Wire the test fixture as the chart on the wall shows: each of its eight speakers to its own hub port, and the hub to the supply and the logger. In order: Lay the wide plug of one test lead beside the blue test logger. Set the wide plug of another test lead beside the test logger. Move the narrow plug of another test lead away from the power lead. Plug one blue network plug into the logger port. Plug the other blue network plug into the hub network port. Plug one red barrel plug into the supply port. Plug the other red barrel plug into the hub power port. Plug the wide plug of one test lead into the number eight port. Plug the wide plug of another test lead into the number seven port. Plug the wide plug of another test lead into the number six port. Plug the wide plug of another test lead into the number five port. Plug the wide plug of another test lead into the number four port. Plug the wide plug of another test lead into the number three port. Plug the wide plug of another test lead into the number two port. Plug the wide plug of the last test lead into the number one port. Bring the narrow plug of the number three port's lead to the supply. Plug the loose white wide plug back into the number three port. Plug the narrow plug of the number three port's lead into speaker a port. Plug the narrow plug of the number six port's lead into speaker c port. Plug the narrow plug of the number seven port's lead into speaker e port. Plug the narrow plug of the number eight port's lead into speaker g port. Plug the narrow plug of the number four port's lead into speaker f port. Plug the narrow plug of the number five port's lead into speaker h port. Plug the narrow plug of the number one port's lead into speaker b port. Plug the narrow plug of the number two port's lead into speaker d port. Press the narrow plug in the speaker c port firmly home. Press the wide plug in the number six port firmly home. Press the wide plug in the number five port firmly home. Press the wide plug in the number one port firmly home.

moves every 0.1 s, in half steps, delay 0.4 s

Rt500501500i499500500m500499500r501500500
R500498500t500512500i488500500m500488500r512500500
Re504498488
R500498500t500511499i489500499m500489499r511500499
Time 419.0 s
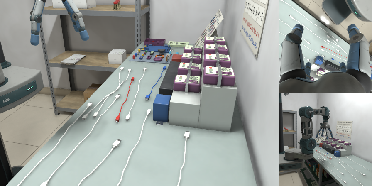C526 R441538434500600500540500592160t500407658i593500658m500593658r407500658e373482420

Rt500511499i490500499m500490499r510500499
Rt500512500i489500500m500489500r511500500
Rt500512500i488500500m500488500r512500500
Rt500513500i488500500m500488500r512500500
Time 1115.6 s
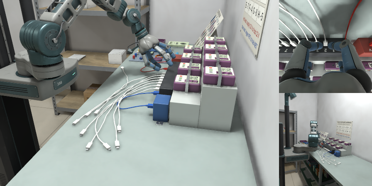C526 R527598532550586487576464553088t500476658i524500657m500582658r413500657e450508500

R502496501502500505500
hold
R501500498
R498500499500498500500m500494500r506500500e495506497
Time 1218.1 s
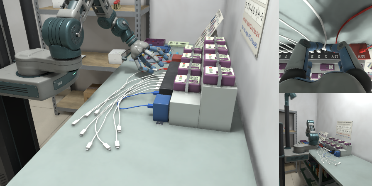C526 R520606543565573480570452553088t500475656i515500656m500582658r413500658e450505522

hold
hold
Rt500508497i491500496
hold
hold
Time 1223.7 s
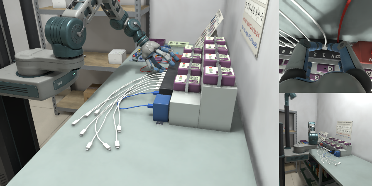C526 R533606540563572470573458555087t500476656i518500658m500583657r413500658e459511527

R470500507m500499500
R475500505
R484500505
R492500503
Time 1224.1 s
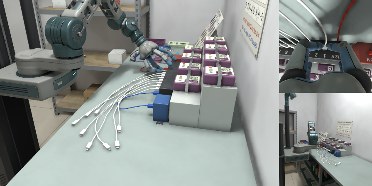C526 R529606541563571470573458555088t500477656i518500658m500584657r413500658e457510527

hold
hold
hold
R505500498502498501500
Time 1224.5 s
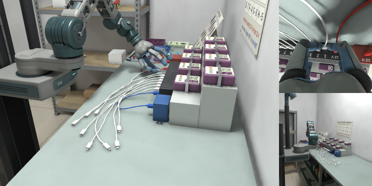C526 R524606543563571470573458555087t500477656i519500658m500583657r413500658e454509528

R511498497503494499500
R517498493505490498500
R521498490508488497500
R522498489507490499500
R520498492505492498500
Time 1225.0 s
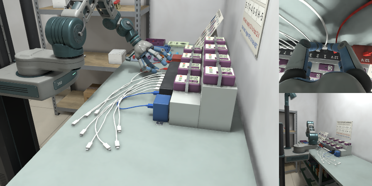C526 R524606543563572471572458555087t500477656i519500658m500583657r413500658e454509527

R513498496
R507500499
R503500499
hold
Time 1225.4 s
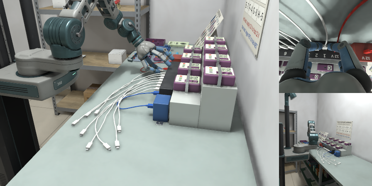C526 R528606541566572479568455558087t500477656i519500658m500583657r413500658e455507523

hold
R503500499
R505500498
R508500497
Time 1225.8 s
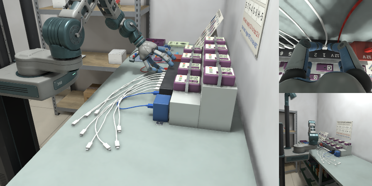C526 R530606541567572481566454559087t500477656i519500658m500583657r413500658e456507522

R508500497
R505500498
R505500498
hold
hold
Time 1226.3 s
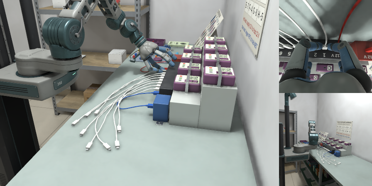C526 R532606540567572481566454559087t500477656i519500658m500583657r413500658e456507521

hold
R503498499
R505498498
R506498496
R509500496
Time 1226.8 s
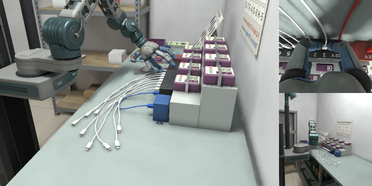C526 R532606540567572481566454559087t500477656i519500658m500583657r413500658e457508521

R510500494
R510500494
R507500495500500500500
hold
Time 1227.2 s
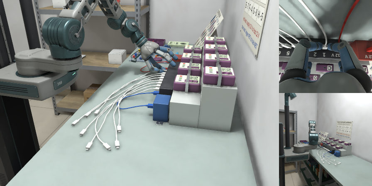C526 R533606540567572481566454559087t500477656i519500658m500583657r413500658e457507521

hold
hold
R504500497
R501500498
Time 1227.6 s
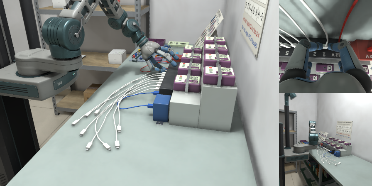C526 R534605540567572481566454559086t500478655i520500658m500583657r413500658e458507521

R500502500
hold
hold
hold
Rt500499502i503500500
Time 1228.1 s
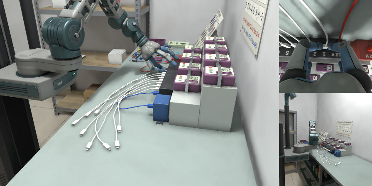C526 R534605540567572481567454559086t500478655i520500658m500583657r413500658e458507521

Rt500501502
Ri503500500
R501500498t500500502i503500500
Rt500499501i503500499
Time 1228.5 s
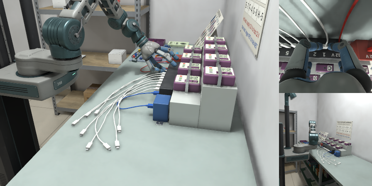C526 R534606540567572481566454559087t500477656i520500658m500583657r413500658e458508521

Rt500497501i503500500
Rt500496499i503500499
Ri503500500
Rt500496499i504500500
